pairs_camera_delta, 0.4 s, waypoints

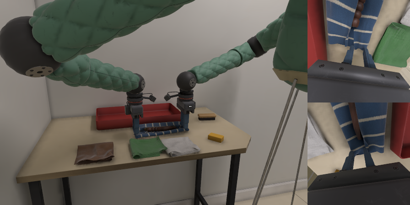R 145 104 1022, 0 96 28, -21 -27 94, 29. L -79 120 965, 1 96 28, 25 27 -93, 28. Base. Camera 417, 0 -96 -28

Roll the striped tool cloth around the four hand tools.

R: position x=+0 y=+12 z=+4 rotation rx=+0.0 ry=+0.1 rz=+0.0 | L: position x=+0 y=+13 z=+3 rotation rx=-0.1 ry=-0.1 rz=+0.1 | base forward=+0 left=+0 turn_left=+0.0
